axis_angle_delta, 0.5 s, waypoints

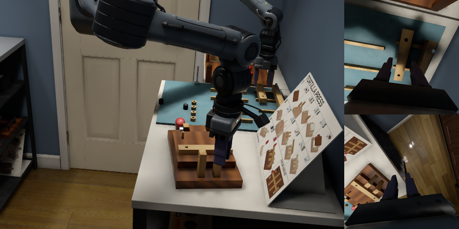R 400 -330 204, 0 0 -100, -17 -99 0, 24. L 452 536 77, 0 0 -100, 98 19 0, 48. Base. Camera 483 -1231 759, -21 87 -45, 96 26 5

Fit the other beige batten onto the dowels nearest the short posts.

right position: 0.0 0.0 0.0
left position: 0.0 0.0 -3.9; rotation: 0.00 -0.12 0.99 0.5
